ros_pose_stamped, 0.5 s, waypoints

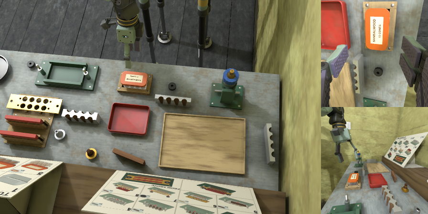R 577 -38 167, 24 -3 -97, -97 -6 -24, 74. Camera 1135 264 1130, -37 -15 -92, -21 97 -8
pose: {position: {x: 0.5766, y: -0.0376, z: 0.1670}, orientation: {x: -0.722, y: 0.681, z: -0.098, w: 0.075}}
gripper: {position: 0.0741}

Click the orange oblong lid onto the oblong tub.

finished: true
